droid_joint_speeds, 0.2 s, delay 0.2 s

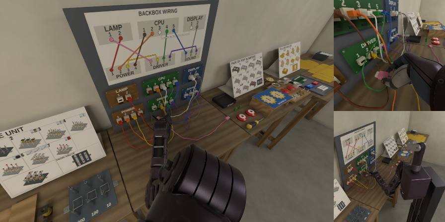R joints 16 1 64 94 -21 -46 66, 359 -574 976, 63 -29 -72, -42 -91 1, 7, tips 14 25 104, 15 51 105, 5 37 52, -8 36 47, -18 35 43. Torso joints 852. Base. Head -65 43. Camera 85 -78 1578, 31 -66 -68, -90 -43 0

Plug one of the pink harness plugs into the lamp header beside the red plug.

[0.39, 0.29, 0.07, -0.73, -0.79, 0.16, 0.69, 1.00, -0.010, 0.009, -0.004, 0.002, -0.008, -0.005, 0.000, 0.000, 0.000, 0.000, 0.000, 0.000, 0.000, 0.000, 0.000, -0.003, 0.000, 0.000, 0.00, 0.00, 0.00]
